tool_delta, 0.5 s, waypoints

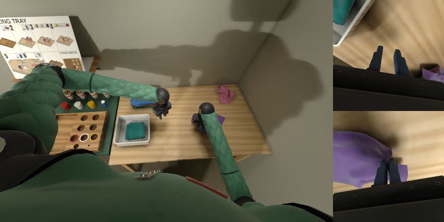R 233 829 438, 0 99 10, -100 1 -4, 6. L -26 747 449, 0 100 0, 80 0 60, 26. Base. Camera 1679, 0 84 55, 100 0 0

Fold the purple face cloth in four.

R517559526499499492501 L500500500500500500500
